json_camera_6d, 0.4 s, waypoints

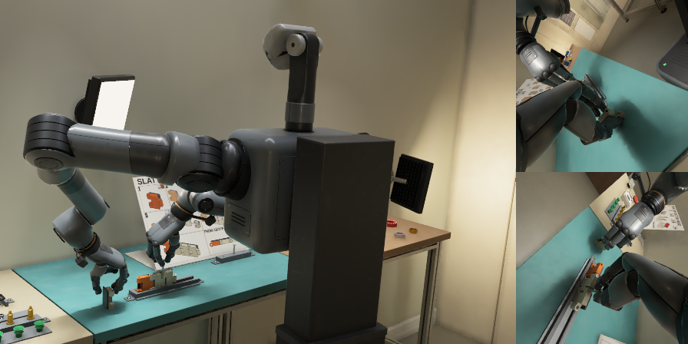R -262 243 1675, -10 83 54, -83 23 -50, 2, tips 17 35 124, 24 54 125, 6 53 125, -13 41 61. L -390 300 1560, -22 87 44, -85 5 -53, 27, tips 17 -25 124, 25 -68 125, 6 -69 124, -13 -40 66. Camera 1504, 6 -98 -19
{"right": {"position": [-0.262, 0.243, 1.675], "rotation": [0.543, 0.503, -0.672, -0.834, 0.230, -0.502], "gripper": 0.002, "thumb": [0.017, 0.035, 0.124], "index": [0.024, 0.054, 0.125], "middle": [0.006, 0.053, 0.125], "ring": [-0.013, 0.041, 0.061]}, "left": {"position": [-0.390, 0.300, 1.560], "rotation": [0.486, 0.487, -0.726, -0.846, 0.052, -0.531], "gripper": 0.027, "thumb": [0.017, -0.025, 0.124], "index": [0.025, -0.068, 0.125], "middle": [0.006, -0.069, 0.124], "ring": [-0.013, -0.040, 0.066]}}

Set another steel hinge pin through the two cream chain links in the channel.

{"right": {"position": [-0.262, 0.244, 1.675], "rotation": [0.543, 0.504, -0.672, -0.834, 0.230, -0.502], "gripper": 0.010, "thumb": [0.018, 0.030, 0.124], "index": [0.025, 0.060, 0.125], "middle": [0.006, 0.059, 0.125], "ring": [-0.013, 0.041, 0.061]}, "left": {"position": [-0.390, 0.311, 1.562], "rotation": [0.485, 0.489, -0.725, -0.845, 0.050, -0.532], "gripper": 0.013, "thumb": [0.017, -0.032, 0.124], "index": [0.024, -0.060, 0.124], "middle": [0.006, -0.061, 0.124], "ring": [-0.013, -0.040, 0.066]}}
